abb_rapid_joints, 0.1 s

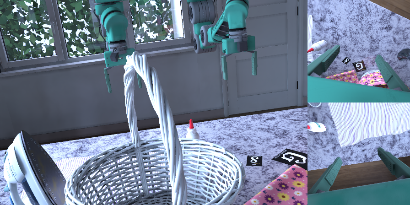R joints -1 -3 95 26 106 164 107, 502 -228 266, 0 0 -100, 0 -100 0, 104. L joints -2 5 91 18 117 151 119, 529 214 250, 0 0 -100, 0 100 0, 104. Torso joints 248. Base. Camera 1658 -237 540, -95 9 -29, 13 98 -13
T_ROB_R: MoveAbsJ [-1.0,-3.1,95.1,26.3,105.9,163.8,106.9], vmax, fine, tool0;
T_ROB_R: g_MoveTo 104.0;
T_ROB_L: MoveAbsJ [-2.3,4.7,91.1,18.4,117.0,151.3,119.4], vmax, fine, tool0;
T_ROB_L: g_MoveTo 104.0;
Set_torso [248.3];
Set_base [0.0,0.0,0.0];

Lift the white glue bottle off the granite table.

T_ROB_R: MoveAbsJ [-0.8,-4.1,96.1,26.0,105.6,164.0,106.5], vmax, fine, tool0;
T_ROB_L: MoveAbsJ [-2.5,3.8,91.7,18.5,116.9,151.6,119.4], vmax, fine, tool0;
Set_base [33.3,23.5,3.8];
